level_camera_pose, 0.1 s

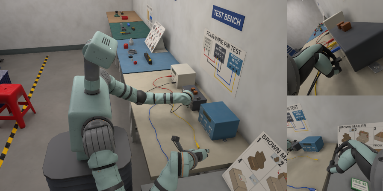R 200 654 635, -4 61 79, 100 0 4, 17, tips 14 19 90, 14 60 91, 6 37 62. L 291 858 1265, 28 94 21, 24 14 -96, 2, tips 15 -28 90, 15 -47 91, 5 -38 52. Base. Camera 1709, 0 52 85, 100 1 0
R550664409496561579600500504017t500500500i500500500m500500500 L573715566528594521524514404002t500500500i500500500m500500500 B500500500

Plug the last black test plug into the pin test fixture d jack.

L576715567528594521525514404000t503489495i502509494m500500501
